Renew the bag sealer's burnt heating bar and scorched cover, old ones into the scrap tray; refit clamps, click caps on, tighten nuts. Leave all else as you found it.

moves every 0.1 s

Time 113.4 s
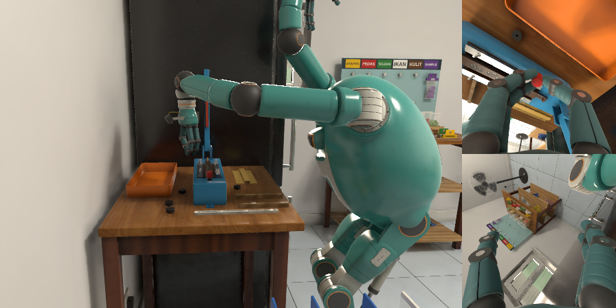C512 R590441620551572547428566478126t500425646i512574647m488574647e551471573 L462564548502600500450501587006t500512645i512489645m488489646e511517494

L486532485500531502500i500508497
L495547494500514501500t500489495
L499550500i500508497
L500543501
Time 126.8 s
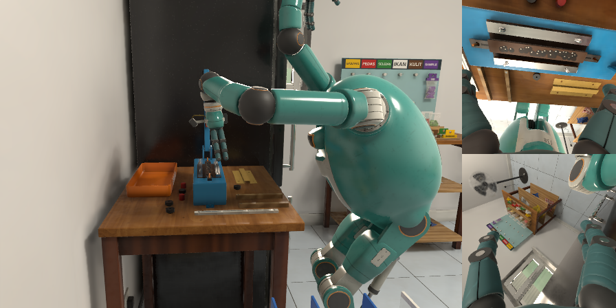C512 R590441620551572547428566478126t500425646i512574647m488574647e551471573 L489565539510599504483498598126t500602626i512399629m488398629e516520471

L502524501t500499500i500501500m500501500
L501526501t500496503i500503503m500502502
L501522500t500494505i500506503m500507504
L501517500t500489510m500512508
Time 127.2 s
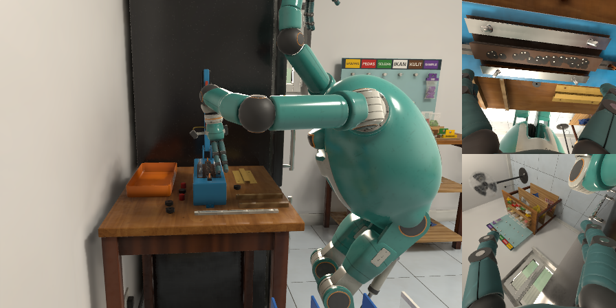C512 R590441620551571547428566478126t500425646i512574647m488574647e551471573 L490575539510599504483498599126t500598629i512402632m488401631e516525470

L501511500t500498502i500499499m500500499
L500505500t500498501i500500501m500501500
Lt500499499i500502501m500499499
Lt500494504i500508505m500506504
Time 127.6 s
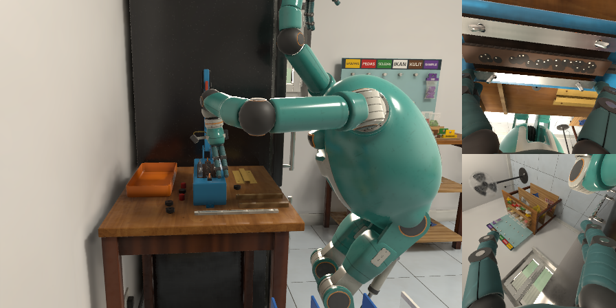C512 R590441620551572547428566478126t500425646i512574647m488574647e551471573 L490578539510599504483498599126t500593632i512403632m488406633e516526470

Lt500494505i500508505
Lt500497503i500506504m500504502
L500500500i500506504
L500500500t500497502i500507504
L500499501
Lm500502501
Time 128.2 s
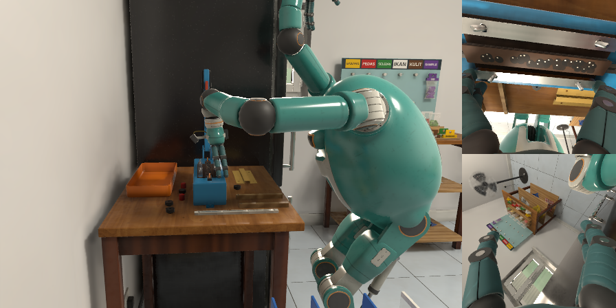C512 R590441620551571547428566478126t500425646i512574647m488574647e551471573 L490577539510599504483498599126t500591635i512406634m488411636e516526470

L500499500
L500499500t500496502i500507504m500502501
Li500508504m500502501
L500499500t500495503i500508505m500503502
Lt500494504i500509505
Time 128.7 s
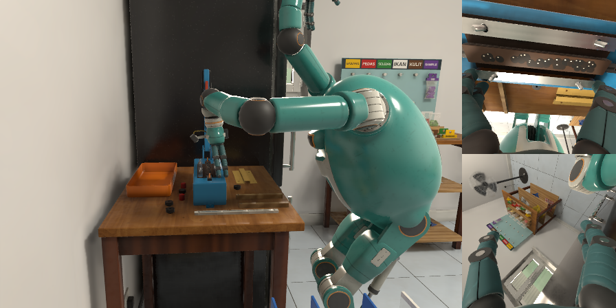C512 R590441620551571547428566478126t500425646i512574647m488574647e551471573 L490577539510599504483498599126t500591635i512407634m488413637e517526470

L500499501t500493504m500503502
Li500510505
Lt500493504i500511506m500503501
Lm500502501
hold
L500499500
hold
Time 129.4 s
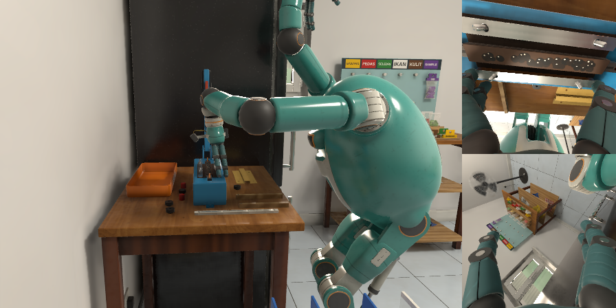C512 R590441620551571547428566478126t500425646i512574647m488574647e551471573 L490577539510599504483498599126t500590636i512407634m488416639e516526470

hold
L500499500
hold
L500498500
L500497500
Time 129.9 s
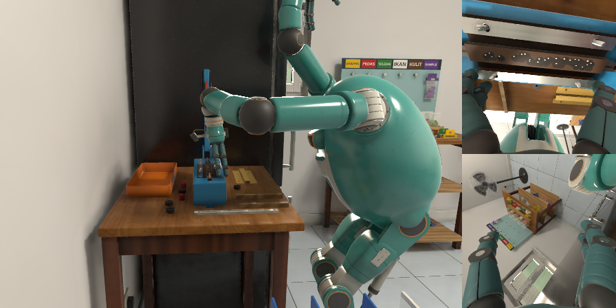C512 R590441620551571547428566478126t500425646i512574647m488574647e551471573 L490576539510599504483498599126t500590636i512407634m488417640e516525470

L500496500
L500495500
L500495500
L499495500
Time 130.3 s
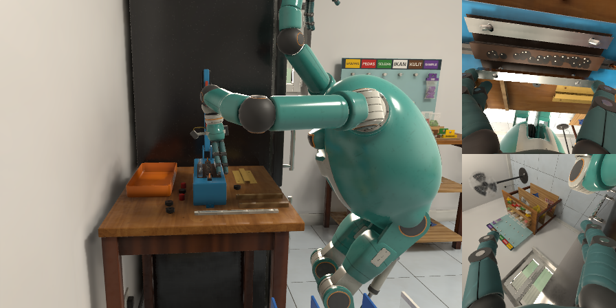C512 R590441620551571547428566478126t500425646i512574647m488574647e551471573 L490574539510599504483498599126t500590636i512407634m488417640e516524470

L499495501
L500496501
L500497501t500494503i500512506
L500498500
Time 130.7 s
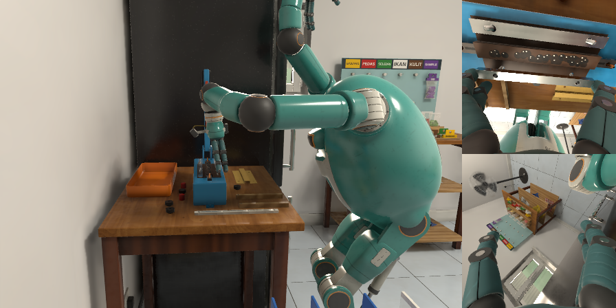C512 R590441620551571547428566478126t500425646i512574647m488574647e551471573 L490573539510599504483498599126t500590636i512407634m488417640e516524470

hold
hold
L500498501
L500495501
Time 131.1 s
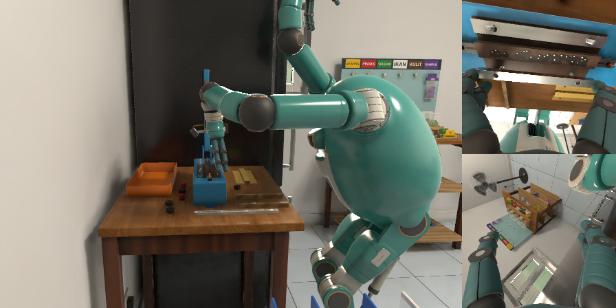C512 R590441620551571547428566478126t500425646i512574647m488574647e551471573 L490572539510599504483498599126t500590635i512408634m488417640e516524470

L500494501
L500493501
L502490498
L506486494
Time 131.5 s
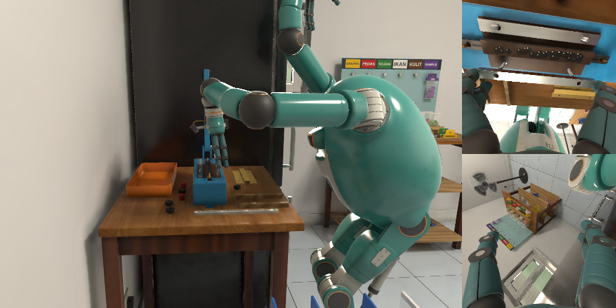C512 R590441620551571547428566478126t500425646i512574647m488574647e551471573 L490569539510599504484498599126t500591635i512408635m488417640e516522470

L518488484
L530493474
L536498468
L537500467
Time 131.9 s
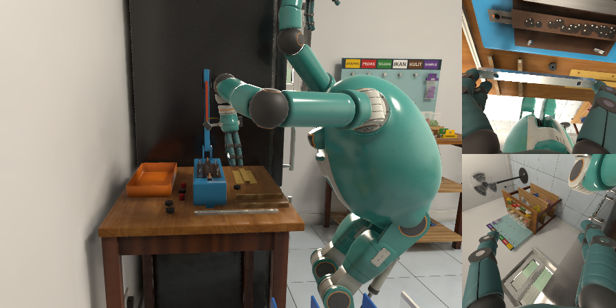C512 R590441620551571547428566478126t500425646i512574647m488574647e551471573 L503566528509599504483498599126t500591635i512408635m488417640e522520458

L538500468t500492505i500509506
L537500468
L536503468
L533510471e532492468
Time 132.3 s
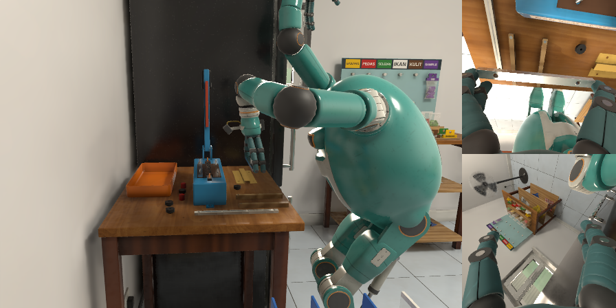C512 R590441620551571547428566478126t500425646i512574647m488574647e551471573 L519567514509600504483498599126t500590636i512407634m488417640e535517443

L523525480e523501478
L512539490t500494503i500512506e511511489
L504545497
L501542500
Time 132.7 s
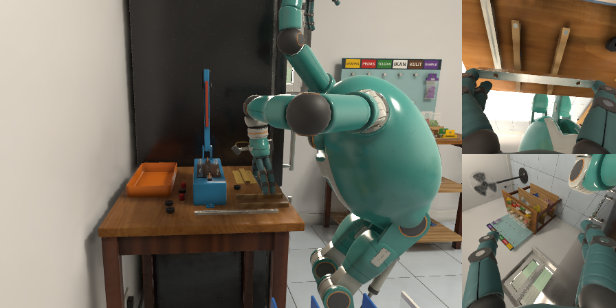C512 R590441620551572547428566478126t500425646i512574647m488574647e551471574 L524583510510599504483498599126t500591635i512408635m488417640e541521437

L500532500
L500521500t500495503i500507504
L500511500t500498501i500502501
L500504500t500501499i500499499m500499499
